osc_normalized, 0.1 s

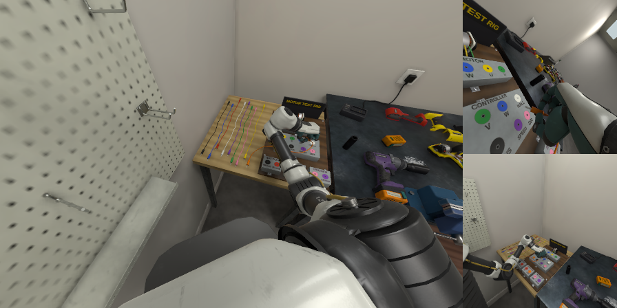R 374 -559 107, -30 -28 -91, -17 -92 35, 0, tips 17 36 106, 20 56 108, 6 45 63, -10 43 56, -22 42 51. Base. Head -22 53. Camera 62 -33 666, 55 -22 -81, -37 -93 0

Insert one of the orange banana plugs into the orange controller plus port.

[0.013, 0.034, 0.012, 0.017, 0.072, 0.069, 1.00, 0.000, 0.000, 0.000, 0.000, 0.000, 0.000, 0.000, 0.000, 0.000, 0.000, 0.000, 0.000, 0.000, 0.000, 0.000, 0.000, 0.000, 0.000, 0.000, 0.000]
